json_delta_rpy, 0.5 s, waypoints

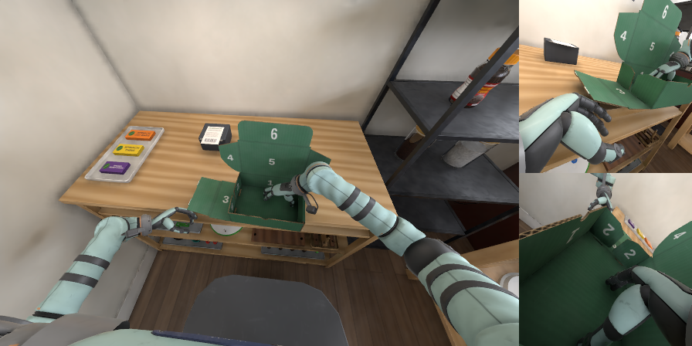R 431 -23 813, 2 3 -100, 21 98 3, 81, tips 11 -9 102, 18 89 104, 2 89 105. L 322 274 800, -16 -85 -50, -98 18 1, 29, tips 12 -15 104, 18 -64 106, 3 -48 102. Base. Head 6 46. Camera 122 11 1373, 61 7 -79, 10 -99 -1

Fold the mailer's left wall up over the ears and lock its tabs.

{"right": {"position": {"x": 2.1, "y": -1.4, "z": -8.7}, "rotation": {"roll": -0.5, "pitch": 0.8, "yaw": 0.2}, "grip": 0.87, "thumb": {"thumb_x": 2.7, "thumb_y": 2.8, "thumb_z": 0.8}, "index": {"index_x": -0.3, "index_y": 0.1, "index_z": 0.2}, "middle": {"middle_x": 2.8, "middle_y": -4.8, "middle_z": 1.4}}, "left": {"position": {"x": 26.1, "y": -29.1, "z": 63.0}, "rotation": {"roll": 6.8, "pitch": -11.9, "yaw": -10.0}, "grip": 0.47, "thumb": {"thumb_x": 0.0, "thumb_y": 0.4, "thumb_z": 0.1}, "index": {"index_x": 0.0, "index_y": -1.6, "index_z": 0.0}, "middle": {"middle_x": -0.1, "middle_y": -16.4, "middle_z": 2.9}}, "base": {"forward": 1.0, "left": -0.1, "turn_left": -0.1}, "head": {"pan": 0.1, "tilt": 0.0}}
